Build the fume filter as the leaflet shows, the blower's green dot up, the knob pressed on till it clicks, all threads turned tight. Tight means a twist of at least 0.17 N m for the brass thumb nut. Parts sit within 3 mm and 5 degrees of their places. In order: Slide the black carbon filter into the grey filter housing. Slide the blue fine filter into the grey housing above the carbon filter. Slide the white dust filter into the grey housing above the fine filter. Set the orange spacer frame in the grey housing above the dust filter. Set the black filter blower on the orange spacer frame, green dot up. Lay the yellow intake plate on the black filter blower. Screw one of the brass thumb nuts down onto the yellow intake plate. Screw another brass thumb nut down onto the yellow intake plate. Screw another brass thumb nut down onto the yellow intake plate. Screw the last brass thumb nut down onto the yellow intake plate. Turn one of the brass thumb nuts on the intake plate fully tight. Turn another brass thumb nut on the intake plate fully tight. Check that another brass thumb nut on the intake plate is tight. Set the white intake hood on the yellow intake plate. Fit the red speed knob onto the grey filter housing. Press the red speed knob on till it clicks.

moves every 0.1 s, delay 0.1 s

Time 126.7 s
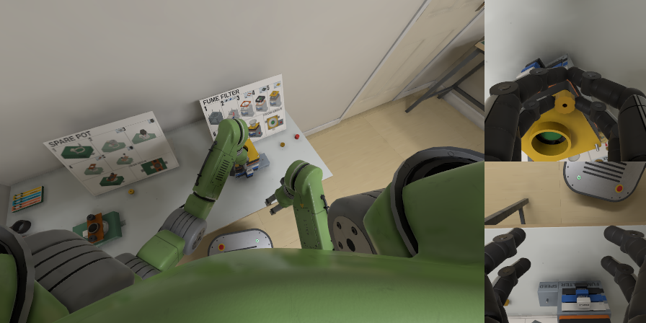C564 R539667286500600500409500459079t518452647i518547646m482548647r482452647e555626214 L494672325500600500402500520000t519508643i518495642m482483646r482518646e461628257

L492499504500556501500t500506503i500492503m500505499r500496499
L494499505500556501500i500492503
L495500507500556500500t500503501i500496501m500508497r500493498
L497500507500556500500t500495498i500507497m500515494r500485495
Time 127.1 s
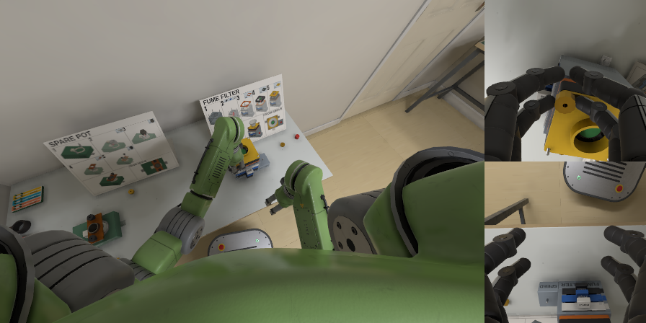C564 R539667287500600500409500459079t518452647i518547646m482548647r482452647e555626214 L491672327500600500447500585006t519512645i518490644m482482647r482519646e461625258

L499499508501556500500t500490496i500514494m500521491r500479492
L501499508500556500500t500492496i500512495r500480492
L502499507500556500500i500507497m500519492
L504499506500556499500t500501500i500498501m500512496r500488496
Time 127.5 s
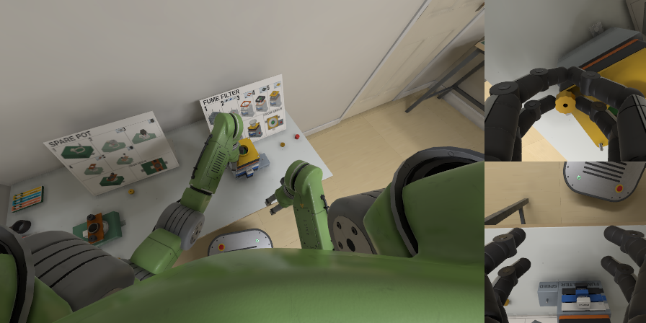C564 R539667287500600500409500459079t518452647i518547646m482548647r482452647e555626214 L490672331500600500525501597000t519508643i518496642m482483646r482518646e461621261

L505499505500554499500t500507503i500491504m500504499r500495499
L504499503501536500500t500506502i500491503
L502499500501514500500t500502501i500496501m500507498r500493498
Lt500494497i500507496m500515494r500485494
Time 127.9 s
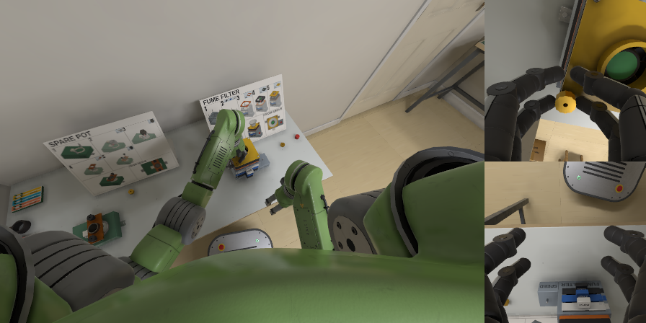C564 R539667286500600500409500459079t518452647i518547646m482548647r482452647e555626214 L492672333500600500582500558008t519513645i518490645m482482647r482519647e462618263

Lt500490496i500514494m500521491r500479492
L500500499500500500500m500520491r500480492
L500499498500499500500t500498499i500504498m500516493r500483493
L500499498500497500500t500506501i500493502m500506497r500493497
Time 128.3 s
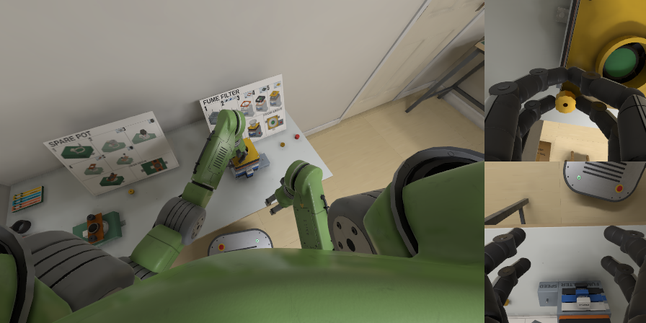C564 R539667286500600500409500459079t518452647i518547646m482548647r482452647e555626214 L492672333500600500583500556000t519508643i518496642m482483646r482518646e463618263

L498499496500482500500t500513504i500484505m500497500r500502500
L496499494500461500500t500513503i500483504m500494500r500504500
L495499492500447500500i500488503r500505500
L496500491500444500500
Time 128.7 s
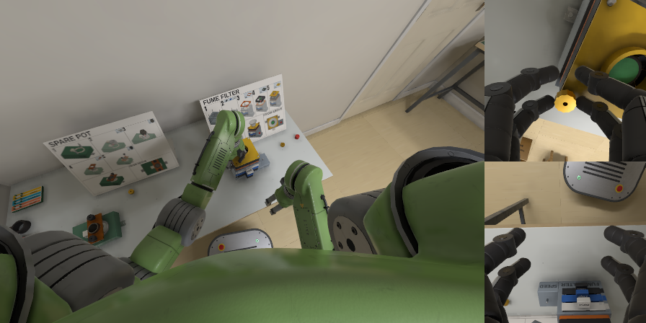C564 R539667286500600500409500459079t518452647i518547646m482548647r482452647e555626214 L491672332500600500564500577020t519519646i518483645m482480646r482520646e462619262

L497500491500444500500r500501500
L499500491500444500500
L501500491500444500500
L503500491500444500500
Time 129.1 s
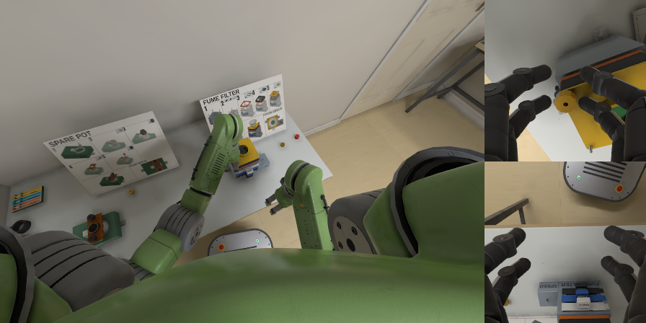C564 R539667287500600500409500459079t518452647i518547646m482548647r482452647e555626214 L490672329500600500489500599028t519522646i518478647m482477646r482523646e461623259

L504499492500444500500
L506499493500444500500
L507500495499443500500
L508500496499444500500
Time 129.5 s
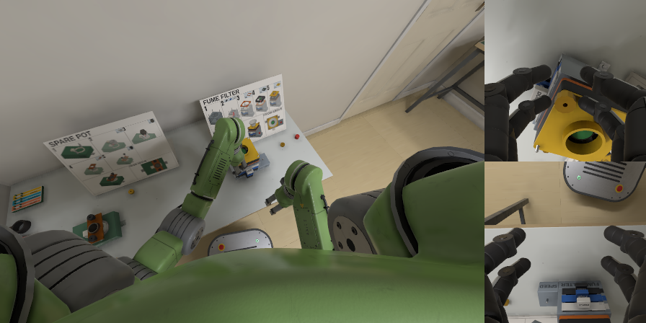C564 R539667287500600500409500459079t518452647i518547646m482548647r482452647e555626214 L492671326500600501420500560028t519522646i518478647m482477646r482523646e461627257

L508499498500444500500
L508499499500444500500
L508500501500444500500
L507500503500444500500
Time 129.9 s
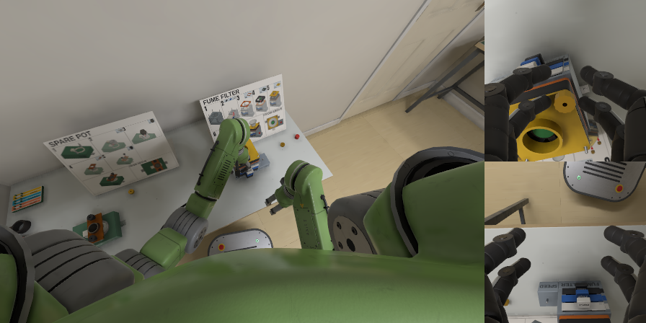C564 R539667287500600500409500459079t518452647i518547646m482548647r482452647e555626214 L496672325500600500401500483028t519522646i518478647m482477646r482523646e463630259

L506500505500443500500
L505499506501443500500
L504499507501444500500
L502499507500445499500
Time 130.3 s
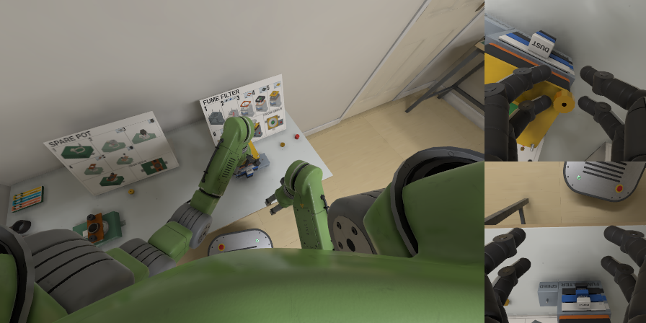C564 R539667287500600500409500459079t518452647i518547646m482548647r482452647e555626214 L498672327499600500445500416028t519522646i518478647m482477646r482523646e465631262

L501499505500460499500
L500500501500481500500
L499499499
hold
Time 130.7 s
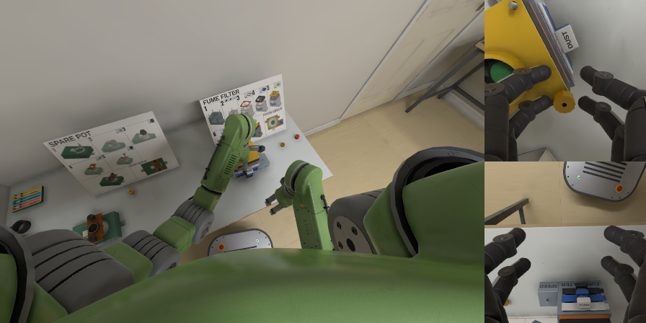C564 R539667286500600500409500459079t518452647i518547646m482548647r482452647e555626214 L499672329500600500498500400028t519522646i518478647m482477646r482523646e466632264

Li500501500
L500500499501501500500t500494500i500505500m500506500r500494500
L500500499501502500500t500491500m500510500r500490500
L500500499500503500500t500496500i500505500m500504500r500496500
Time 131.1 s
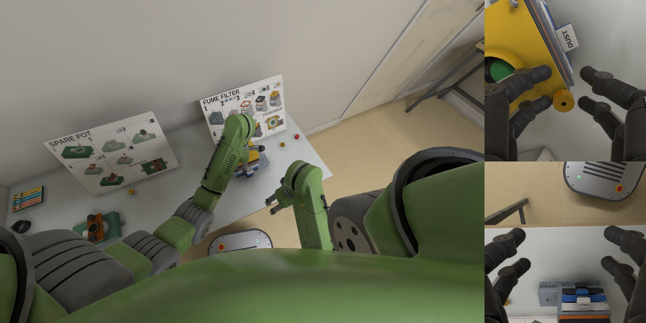C564 R539667287500600500409500459079t518452647i518547646m482548647r482452647e555626214 L499672329500600500498500400026t519521646i518479647m482478646r482522646e466632264

L500500499500503500500t500496500i500505500m500499500r500501500
L500500498500502500500t500499500i500502499m500504499r500497499
L499500498500503500500t500495498i500506497m500510497r500490497
L499499496500518500500t500492496i500512495m500517494r500483494
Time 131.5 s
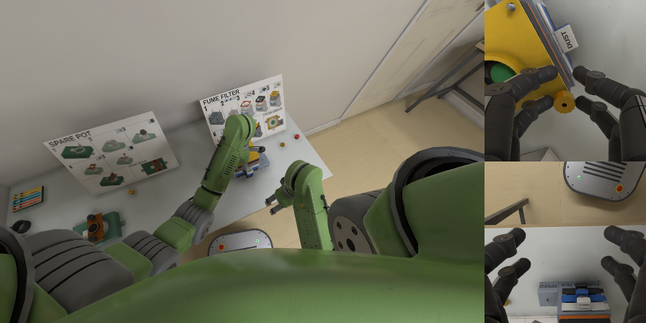C564 R539667286500600500409500459079t518452647i518547646m482548647r482452647e555626214 L499672329500600500495500400013t519514646i518485646m482480647r482519647e466632264

L498499493500539500500t500489495i500516493m500522491r500479491
L496499491500552500500m500522491
L495499491500555500500t500496499i500506497m500520492r500481492
L493499493500556500500t500503502i500496502m500510497r500491497
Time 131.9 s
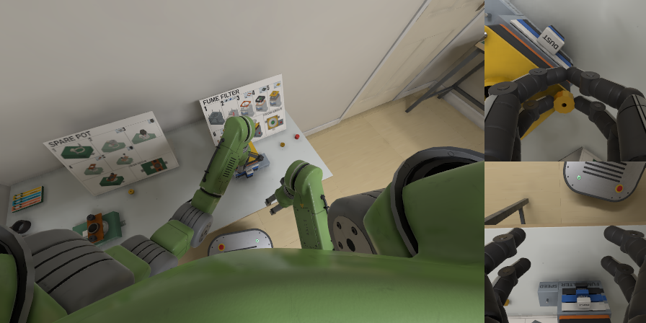C564 R539667286500600500409500459079t518452647i518547646m482548647r482452647e555626214 L499672327500600500450500413000t519507643i518495642m482482647r482517646e465632261

Re500501500 L492499494500556500500t500506502i500492503m500506498r500495498e495493493
L492499495500556500500t500505502r500495499
L491499497500556500500t500500499i500500499m500511496r500490497
L491500499500556500500t500493497i500510496m500519493r500482493
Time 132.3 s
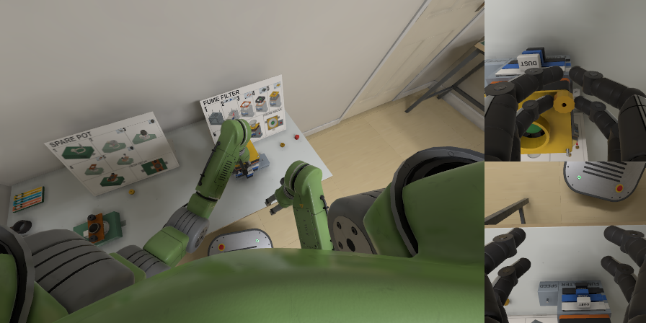C564 R539668286500600500409500459079t518452647i518547646m482548647r482452647e555627214 L496673325500600500403500476007t519512645i518489644m482481647r482518647e462631258

L491500500500556500500t500490496i500514494m500522491r500479491
L492499502500556500500t500493497i500510496
L492499503500556500500t500499500i500501500m500515495r500485495
L494499505500556500500t500506502i500492503m500505498r500495498
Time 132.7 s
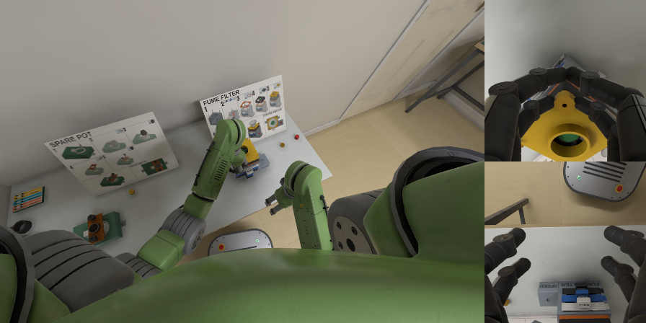C564 R539668286500600500409500459079t518452647i518547646m482548647r482452647e555627214 L492673326501600500416501554000t519507643i518495642m482482647r482517646e461628257

L495499506500556500500t500506502i500492503
L496499506501556500500t500504502i500495502m500506498r500493498
L498499507501556500500t500496499i500506498m500514495r500485495
L500500507500556500500t500490496i500514494m500521492r500478491
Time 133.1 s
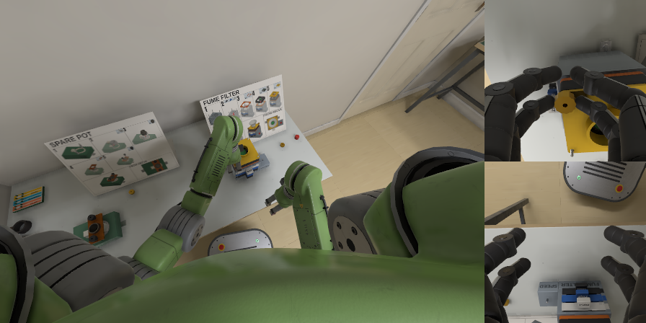C564 R539668286500600500409500459079t518452647i518547646m482548647r482452647e555627214 L490673329500600500481501598008t519512645i518488645m482482647r482519647e461625259

L502499507500556500500
L504499507501556500500t500495498i500507497m500519493
L505499506501556500500t500503501i500496501m500508497r500489496
L504499503500540500500t500506502i500492503m500504499r500493498
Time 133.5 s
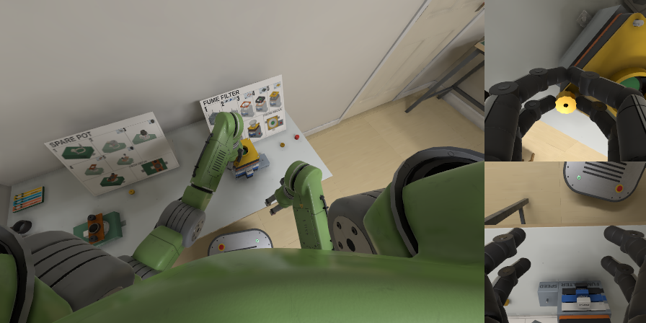C564 R539668286500600500409500459079t518452647i518547646m482548647r482452647e555627214 L491673332500600500558500582000t519507643i518495642m482483646r482518647e462622262

L502499500500518500500
Lt500499500i500499500m500510497r500488496
Lt500493497i500510496m500517493r500481493
Lt500490496i500514494m500521491r500477491
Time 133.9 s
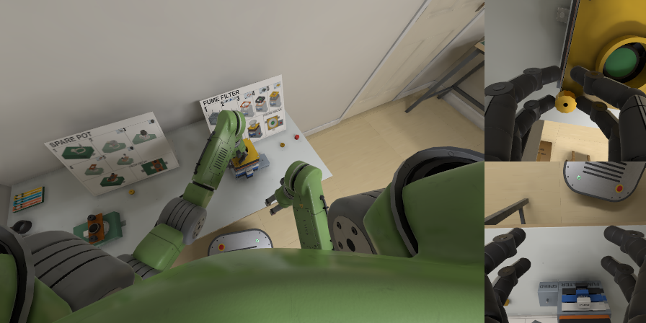C564 R539668286500600500409500459079t518452647i518547646m482548647r482452647e555627214 L492673333500600500583501556007t519512645i518489645m482483647r482519647e462620263

Lt500495497i500509496m500518492r500480492
L500499498500498500500t500504501i500497501m500508497r500489496
L499499496500485500500t500513503i500486504m500498500r500500499
Re500501500 L496499494500465500500t500514503i500483504m500494500r500504500e497501495
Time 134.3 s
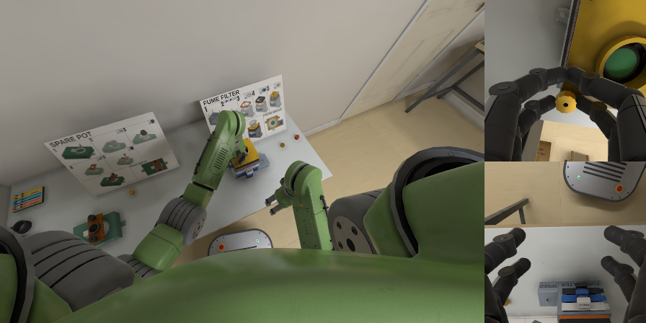C564 R539668286500600500409500459079t518452647i518547646m482548647r482452647e555627214 L492673333500600500582501557000t519508643i518495642m482483646r482519647e462620263

L495499492500450500500m500494500r500504500
L495499492500445500500r500504500
L497500491500444500500m500498500r500501500
L499500491500443500500
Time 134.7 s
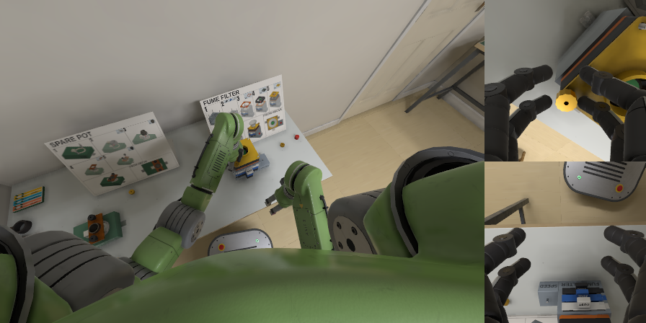C564 R539668287500600500409500459079t518452647i518547646m482548647r482452647e555628214 L491673331500600500533500594027t519522646i518479646m482477647r482523647e461622261

L501500491500443500500m500501500
L503499491500444500500
L504499492500444500500
L505500493500444500500
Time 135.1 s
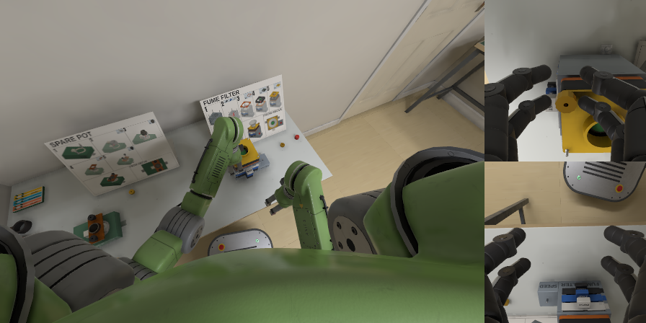C564 R539668287500600500409500459079t518452647i518547646m482548647r482452647e555628214 L491673327500600500454500589028t519522646i518478646m482477646r482523647e461626258

L506500494499444500500
L507500496499444500500
L508499498500444500500
L508500499500443500500
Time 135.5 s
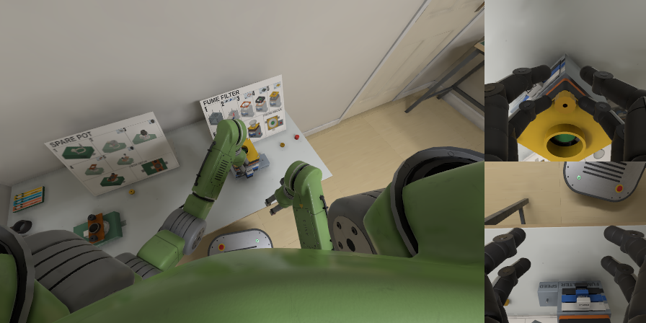C564 R539668287500600500409500459079t518452647i518547646m482548647r482452647e555628214 L494673325500600500404500528028t519522646i518478646m482478646r482523647e461629258

L508500501500443500500
L508500503500444500500
L507499504500444500500
L505499505500444500500
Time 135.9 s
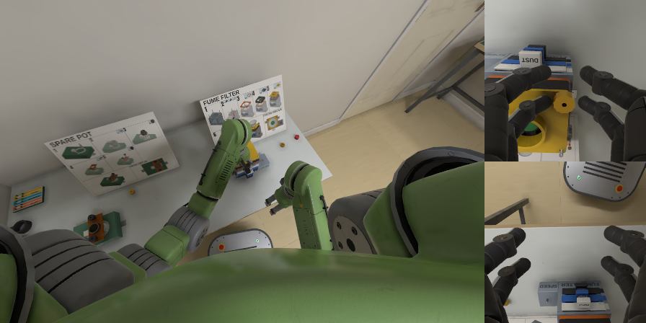C564 R539668287500600500409500459079t518452647i518547646m482548647r482452647e555628214 L497673326500600500414500449028t519522646i518478646m482478646r482523647e463631260

L504499506500444500500
L502500507500444500500
L501499506501456500500
L500499503501477500500
